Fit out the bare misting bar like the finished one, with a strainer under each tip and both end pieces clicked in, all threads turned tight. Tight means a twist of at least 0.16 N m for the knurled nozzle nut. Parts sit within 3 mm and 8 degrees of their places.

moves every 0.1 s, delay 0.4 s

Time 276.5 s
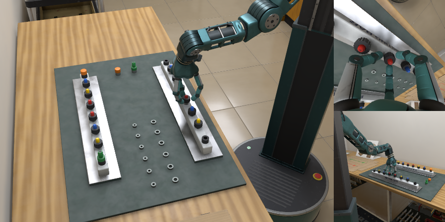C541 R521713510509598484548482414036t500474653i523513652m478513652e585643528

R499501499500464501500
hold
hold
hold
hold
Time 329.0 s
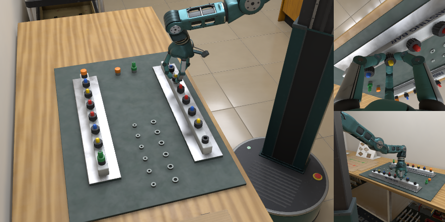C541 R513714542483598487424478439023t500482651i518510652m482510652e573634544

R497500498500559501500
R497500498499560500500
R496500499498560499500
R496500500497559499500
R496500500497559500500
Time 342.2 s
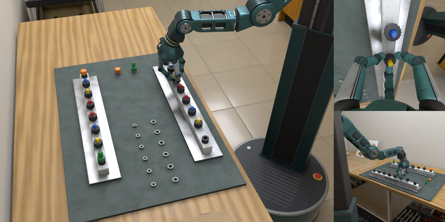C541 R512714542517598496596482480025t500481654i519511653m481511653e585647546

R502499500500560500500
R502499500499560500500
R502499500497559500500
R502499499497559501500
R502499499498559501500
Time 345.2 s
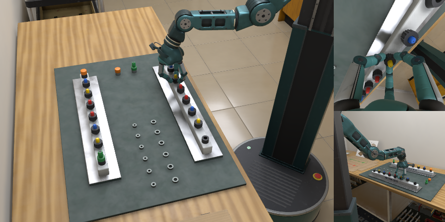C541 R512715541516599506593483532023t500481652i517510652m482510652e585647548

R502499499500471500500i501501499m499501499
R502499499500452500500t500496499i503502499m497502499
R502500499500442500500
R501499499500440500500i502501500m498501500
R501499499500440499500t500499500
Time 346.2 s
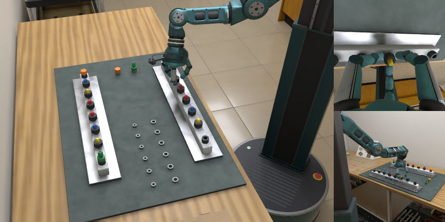C541 R513714541502598518507482598034t500475652i522513652m478513652e579641549

R502500501501441501500
R501500501500441500500
R500499502500440500500
R500500502500440500500
R499500501500441500500
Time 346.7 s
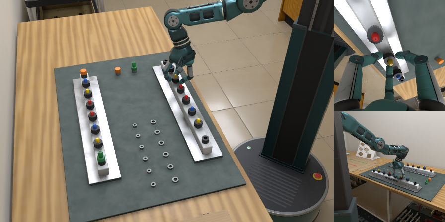C541 R513714541481597512417478551035t500474652i522513652m478513652e573634547

R499500501500441499500
R499501501501441499500
R499501500502440499500
R499501499503440499500
R499501500504445499500
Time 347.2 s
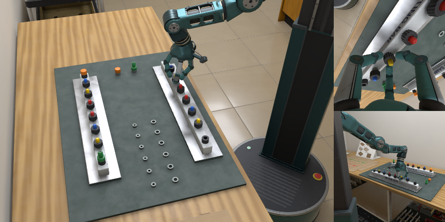C541 R513714542481597488417477449035t500474652i522513652m478513652e571633545

R500501500503465500500
hold
R500500500
hold
Rt500503500i499499500m502499500
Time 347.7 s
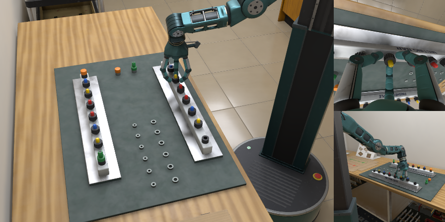C541 R513715542501598482501482402035t500474652i522513652m478513652e575637543

R500500500500501500500t500505500i497498500m504498500
R500500500500503500500t500505500
R500499500500504500500t500505500i497498500m504498500
R500499500500504500500t500505500i496498500m504498500
R500500500499506500500t500503499i497498499m503498499
R500500500499511500500t500508495i489494494m511494494
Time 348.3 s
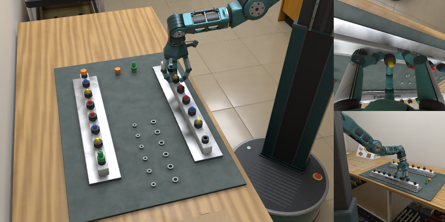C541 R513715542501598483505483402029t500478652i521512652m480512652e576638543

R501500499498529500500t500514492i482490489m518490489
R502500499497548501500t500511495i486492493m514492493
R502499499497557501500
R502499499498558501500t500511495i486492493m514492493
R501499498499558501500t500513494i484491491m516491491
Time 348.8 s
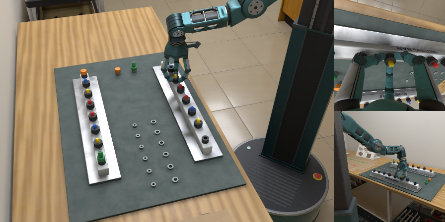C541 R513715542498598482489481402024t500481652i519511652m482510652e575637543

R501499498500559500500t500514494i482489490m518490490
R500499497500559500500t500514493m519489489
R499499497500559500500
R499499498500559500500
R498499498499558500500
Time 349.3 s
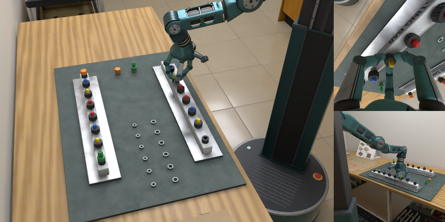C541 R513715542480597491411478460023t500481652i518511652m483510652e571633545

R498499499499558500500
R497499499498559499500
R497499500497559499500
R497499501497558500500
R498499501499558500500
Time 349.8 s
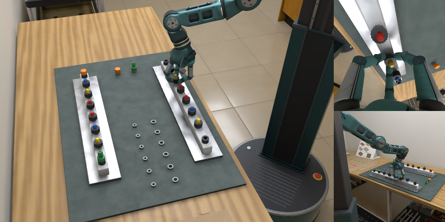C541 R513715541484598514423479560023t500482651i518510651m483510652e571632547

R498499501500559500500
R498499501500559501500
R499499501500559501500
R499500502501559500500
R500500502501555500500
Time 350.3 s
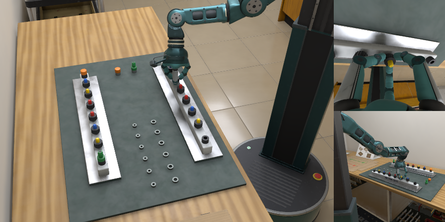C541 R513715541504598518516482597023t500481651i517510651m482510652e577639549

R500500501500536501500
Rt500513494m521488487
R501500499501503500500
hold
hold
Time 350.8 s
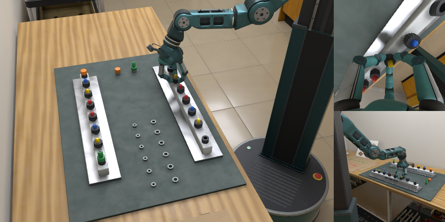C541 R512715541516598506591482538023t500482651i517510651m481511652e583646548

R500500500500502500500t500510496i487493493m516491491
R500500500500503500500t500503499i495497498m506497498
R501500500500501499500t500499500i501500500m499500500
R500500500500498499500t500499500m499501500
R500501500500495500500t500499500i501501500m498501500
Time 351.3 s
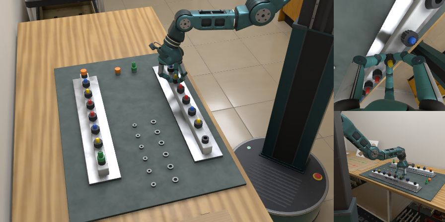C541 R512715541516598506593483533022t500482651i517510651m482510652e584647547

R501499500500490500500t500498500i501501500m498501500
R502493499500473500500t500494500i504502500m496502500
R502486499500457500500t500493500i504502500
R501479499500449500500t500494500
R500477500500447500500t500497501i502501501
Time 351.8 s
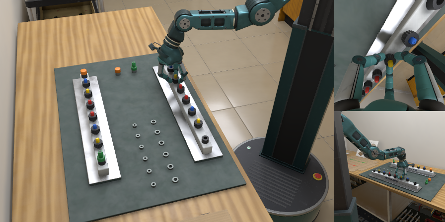C541 R512715541516598506592482535027t500480652i519511652m480512652e584646548

R500483501500447501500
R501491502501447502500
R501496504503448504500
R501499505505449505500
R501501507508449507500
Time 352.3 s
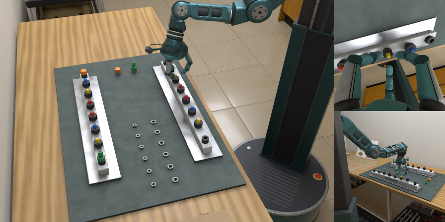C541 R512706541505598517536482592039t500472652i524514652m476514653e582645549

R501501508510449509500
R501501509510449510500
R500500510510450509500
R499500512509451507500
R497500512509450504500
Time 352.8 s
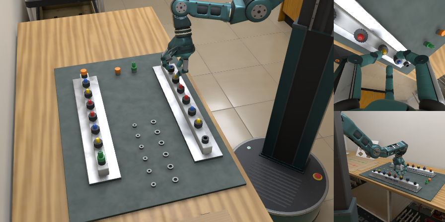C541 R512705544478596519448472581039t500472653i524514653m476514653e581644549

R497501512509450501500
R496500512509450500500
R495499512509450498500
R495499511509449495500
R496499509511449492500
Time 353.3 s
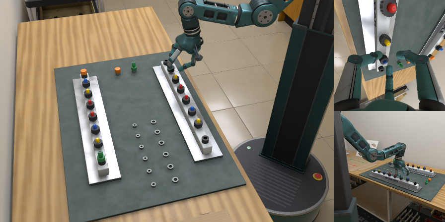C541 R511705550455589501411455504039t500472653i524514653m476514653e588649550

R496499508512450492500
R495499506512450493500
R496500505511449494500
R497501503509448495500
R498502502507448497500
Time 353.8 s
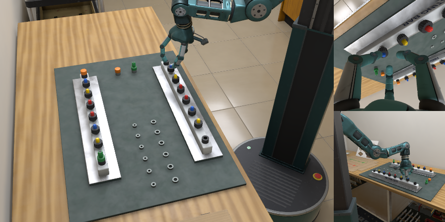C541 R509705555472594481444468424039t500472653i524514653m476514653e582645552

R499506501505448499500
R500512500503448499500
R499515499503447500500
R499516499503448500500
R499513499503454501500
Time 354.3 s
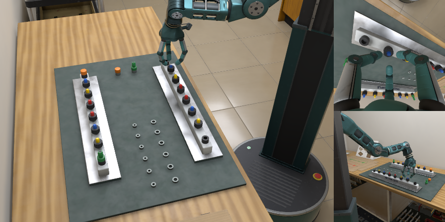C541 R508705558499599484529485406039t500472653i524514653m476514653e579642551

R500509499502462501500
R500504500501478501500
hold
R500500500500499500500
hold
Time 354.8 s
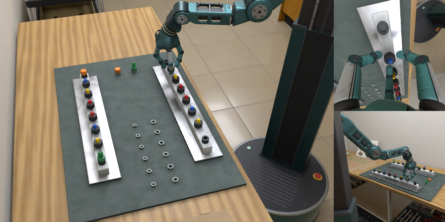C541 R508713557511599494593488464039t500472653i524514653m476514653e583646552

R500500500
Rt500503500i497498500m503499500
R501500500500501500500t500505500i495497500m504497500
R501500500500503500500t500505500
R500500500500504500500t500505500i495497500m505497500
R500500500500504500500t500505500i495497500m505497500
R500500500500503500500t500505500i499499500m505497500
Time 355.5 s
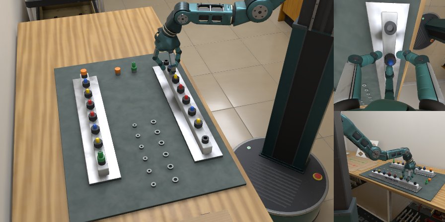C541 R508713557511599496597488477039t500472653i524514653m476514653e584646553

R500500500500504500500t500505500m500500499
R500500500499506500500t500504498i493496497m506497497
R500500500499511500500t500508495i486492493m513493493
R501500501498529500500t500512494i481489490m518490491
R502500501497548500500
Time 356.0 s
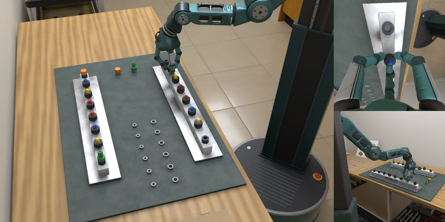C541 R508713558511599495595488471026t500480653i519511654m481511653e584646553

R502500501497558500500t500512494m517490491
R502500500497560500500t500513494i481489490m519490490
R502500500496559500500
R502500500495559500500
R502500500494559500500
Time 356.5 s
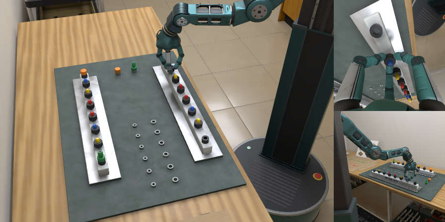C541 R508714558507599488575487435023t500481652i517510653m482510652e582645552

R502500499493559501500
R502500499493559502500
R501500498493559503500
R501500498495559502500
R500500497496559501500
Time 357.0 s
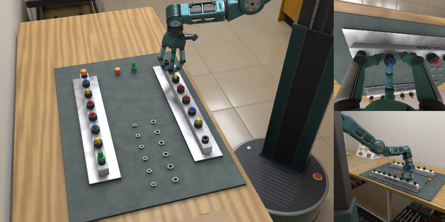C541 R509714558489598482477479405023t500482652i517510653m482510653e575637551

R499500497496559501500
R498500498496559501500i480489489m520489489
R498500498496559501500
R497500498496559501500
R497500499495559500500i479490488m520490489
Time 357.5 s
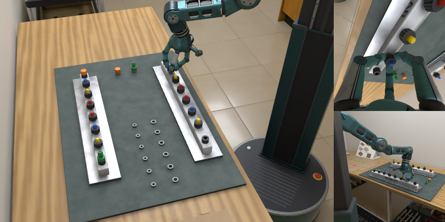C541 R509714557471596496407471478023t500482651i518510653m482510653e572634553

R497499500494559499500t500512495i479490488m520490489
R497500500493559499500i479490488m520490489
R497500501493559500500i479490488m520490489
R498499501494559501500i479490488m519490489
R498500501495559502500i480490488m519490489
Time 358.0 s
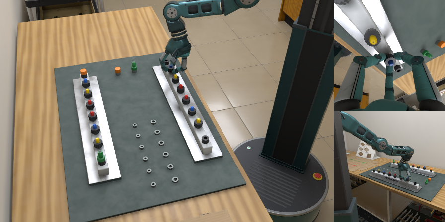C541 R509714557480596518438473574023t500482651i518510653m482510653e572634555

R498500501496559502500i480490488m519491489
R499500502497558501500i480490488m519491490
R499500502497557500500i480490489m519491490
R499500502497554500500i480490489m519491490
R499500501499536501500i480490489m519491490
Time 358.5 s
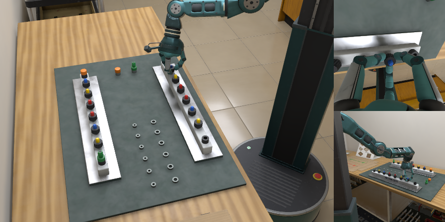C541 R508714557502599516538484591022t500481652i517510653m483510652e578640557

R500499500500515501500i480490489m519491490
Ri480490489m519491490
Ri480490489m519491490
Rt500510495i484492491m516492492
R500499500500501500500t500504498i494497497m506497497
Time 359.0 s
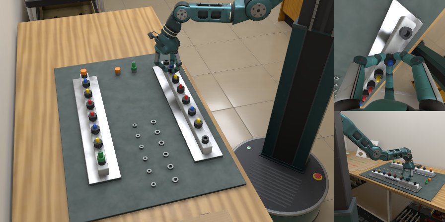C541 R508714557511599504597488523022t500482652i517510653m483510652e583646555

R500500500500502500500t500499500i501500500m499500500
R500499500500498500500t500499500
R500499500501491500500t500498500i501501500m499501500
R501499499502474500500t500498500i501501500m499501500
R502499499503455499500t500495500i504503500m496502500
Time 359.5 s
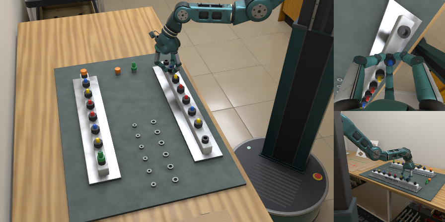C541 R508714557511599504597488520023t500481652i517510653m483510652e584646554

R502500499503444499500i504502499
R501500499503441500500i502501499m498501500
R501500499503440500500
R501499499504439499500
R502499499505439499500
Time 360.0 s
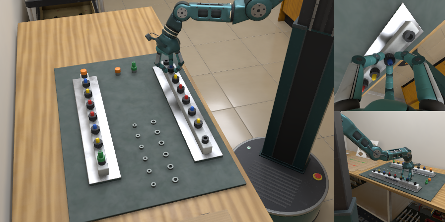C541 R508714557510599509589487544029t500478652i520511653m480512653e583645555

R502499500507440500500
R502500500507440501500
R502500501506440502500
R502500501505440501500
R501499501504440501500
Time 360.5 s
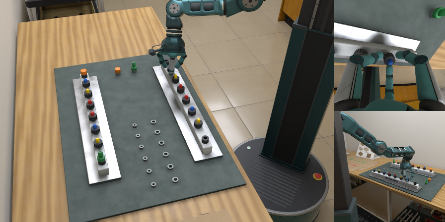C541 R508713557492598519491480598035t500474652i522513652m477513653e575637557

R500499502504440500500
R500500502504440500500
R500500501504440499500
R500500501504440499500
R498499501505440498500
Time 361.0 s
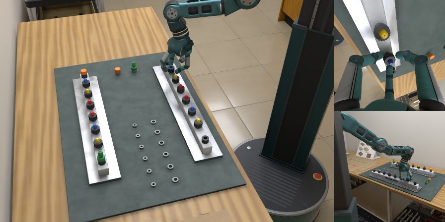C541 R509713557473596511415471543035t500474652i522513652m477513653e573635555

R498500500506440498500
R498500500507440498500
R499501500508440498500
R499500499507440499500
R499500499505440500500
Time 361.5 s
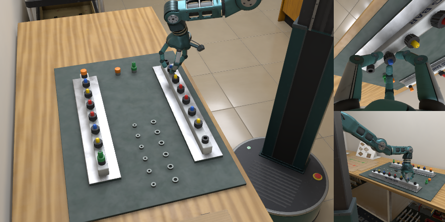C541 R509713558477596484431473433035t500474652i522513652m477513653e573635553

R499500499504440501500
R499501499504440500500
R500501499503441500500
R500502499503442500500
R499501500503459501500
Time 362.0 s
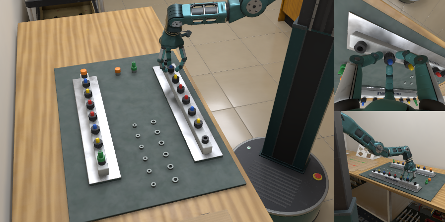C541 R508713558500599483530484406035t500474652i522513652m477513653e578641551

R499500501501482501500
hold
hold
R501500500500502500500t500501500i499500500m501499500
R501500500500503500500t500505500i496498500m505497500
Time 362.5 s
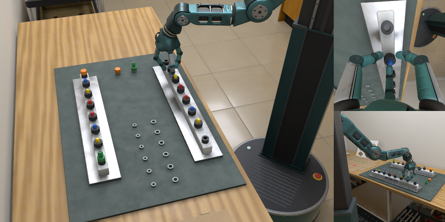C541 R508714557511599496596488473035t500474652i522513652m477513653e584646553

R501500500500504500500
R500500500500504500500t500505500i496498500m505497500
R500500500500506500500t500505500i496498500m505497500
R500500501499511500500t500499500i498499500m501500499
R501500501498528500500t500505498i493496497m508496496
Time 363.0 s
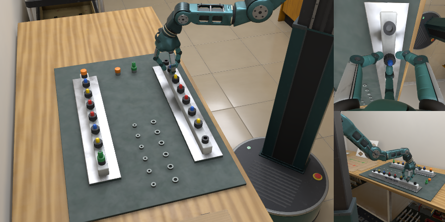C541 R508714557511599496596488475032t500476652i522512652m479512653e584646553

R502500501497546499500t500510495i487492493m514492492
R501500501497556500500t500515493i483490490m519489489
R501500501497560500500i484491491
R502499501497560500500
R502499501496559500500
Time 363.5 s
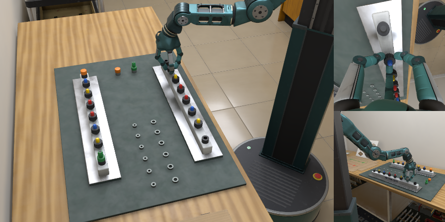C541 R508714558510599493591488461026t500479653i519511653m481511653e584646552

R502500501494559500500m518489490
R502499500493560501500t500509496i490494495m513492493
R502499500493560502500
R502500499493559503500m513492493
R502500499494559502500i488493494m514491493
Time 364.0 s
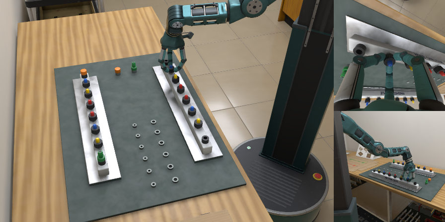C541 R508714558494598482502482402023t500481652i517510652m482510652e577639551

R501499498495559501500i489494494m513492493
R500499498496559501500i488493493m514491492
R500500498496560501500t500510497i487492493m515490492
R499500498496560501500t500510496
R499499498496559500500t500509496m514491492
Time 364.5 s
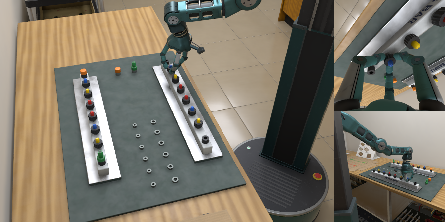C541 R509714558474596487421472446023t500481651i517510652m482510653e573634553

R498499499495559499500i487493493m514491492
R498500500494560499500t500510496i485492492m516490491
R498500500493560499500t500512495i484491491m517489490
R498499500493559500500t500513495i483491490m518489490
R498499501494559501500
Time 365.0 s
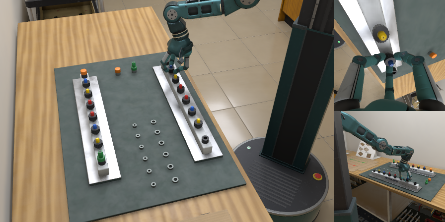C541 R509714557475596514422471556023t500481651i518510652m482510653e572634555

R499500501495559501500m517489490
R499500501496559501500
R499500501497559501500
R499500501497559501500
R499500501497556501500
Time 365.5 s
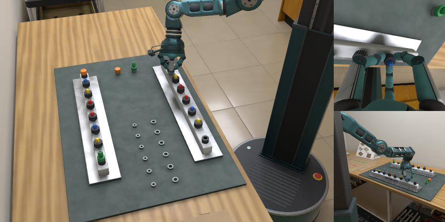C541 R508714557498598518515482597023t500481652i517510652m483510652e576638557

R499499501498538501500
hold
R499499500500503500500
Rt500512495i486492493m515490492
Rt500513493i484491491m517489490
